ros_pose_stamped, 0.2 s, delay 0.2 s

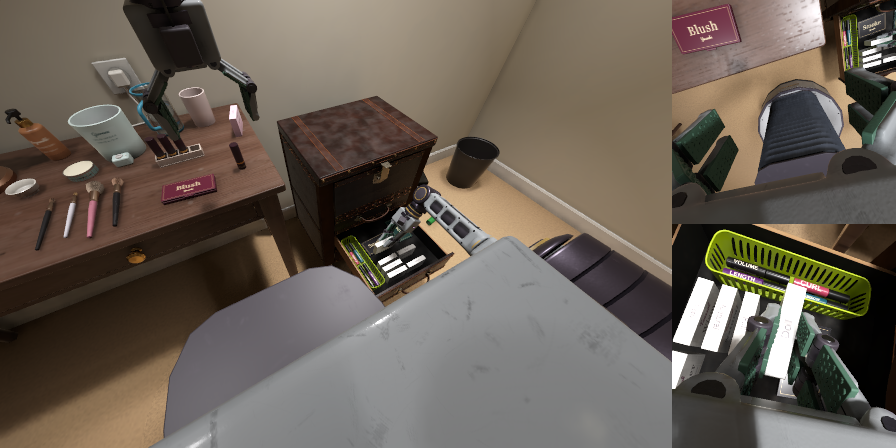R 437 -462 385, 0 59 -80, 100 0 0, 18. L 506 -34 957, 0 0 -100, 0 -100 0, 112. Camera 91 -38 1150, 54 -29 -79, -48 -88 0
right_pose: {position: {x: 0.4367, y: -0.4619, z: 0.3852}, orientation: {x: -0.672, y: -0.671, z: -0.220, w: 0.222}}
right_gripper: {position: 0.0183}
left_pose: {position: {x: 0.5061, y: -0.0338, z: 0.9573}, orientation: {x: -1.000, y: 0.000, z: 0.001, w: 0.001}}
left_gripper: {position: 0.1120}

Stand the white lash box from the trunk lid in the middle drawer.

right_pose: {position: {x: 0.4365, y: -0.4614, z: 0.3360}, orientation: {x: -0.674, y: -0.671, z: -0.219, w: 0.218}}
right_gripper: {position: 0.0101}
left_pose: {position: {x: 0.5060, y: -0.0339, z: 0.9572}, orientation: {x: -1.000, y: 0.000, z: 0.001, w: 0.000}}
